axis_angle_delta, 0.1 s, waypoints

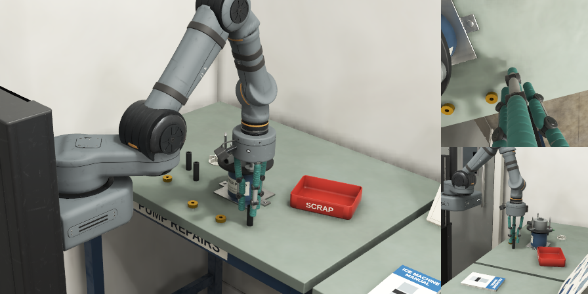R 481 -103 51, -1 0 -100, 46 -89 -1, 28. Base. Camera -686 -1116 912, 66 63 -42, 70 -72 2

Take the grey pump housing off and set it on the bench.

position: 0.1 0.0 2.6
base: 0.0 -0.1 0.0
